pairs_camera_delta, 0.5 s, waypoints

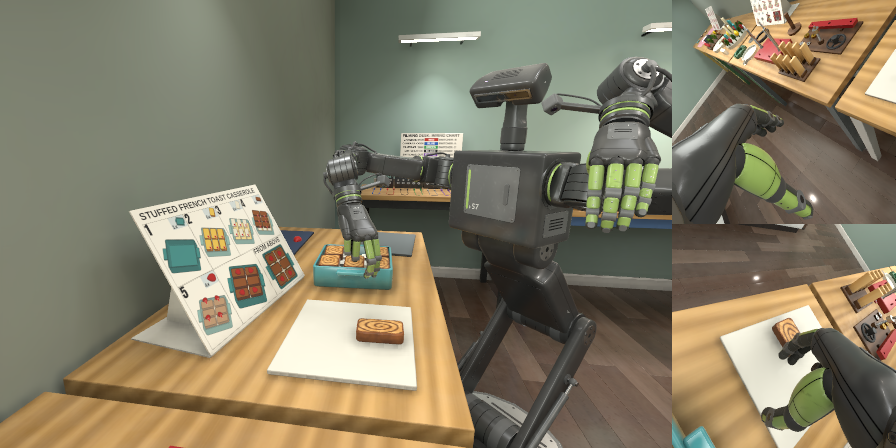R 60 92 810, -3 94 34, 36 32 -88, 66, tips 15 6 124, 24 87 125, 7 88 125, -10 41 66, -21 39 59. L 391 -15 533, -1 97 22, 57 -18 80, 96, tips 15 12 123, 21 -106 124, 4 -106 125, -13 -107 122, -28 -104 102. Base. Camera 1247, 0 -97 -23

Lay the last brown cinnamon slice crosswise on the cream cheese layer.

R: position x=+24 y=+52 z=-112 rotation rx=-6.0 ry=+25.7 rz=+5.8 grip=-1 thumb thumb_x=+0 thumb_y=+0 thumb_z=+0 index index_x=+0 index_y=+0 index_z=+0 middle middle_x=+0 middle_y=+0 middle_z=+0 ring ring_x=+0 ring_y=+0 ring_z=+0 little little_x=+1 little_y=+0 little_z=+0 | L: position x=+0 y=+1 z=+0 | base forward=+0 left=+0 turn_left=+0.0
